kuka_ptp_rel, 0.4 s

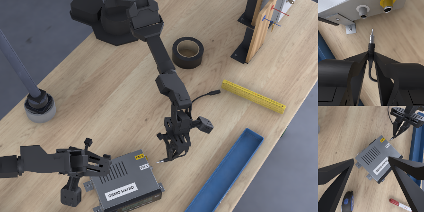R joints 36 -10 109 28 59 107, 322 -182 213, 7 54 -84, 98 11 16, 66. L joints 43 48 52 16 62 75, 479 5 42, 6 -40 -92, -60 72 -35, 10. Camera 708 -735 1481, -20 52 -83, 91 41 4

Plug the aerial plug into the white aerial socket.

L: PTP_REL {A1 -0.01, A2 1.00, A3 -1.38, A4 1.21, A5 -0.36, A6 4.86}
L: GRIP(0.5)
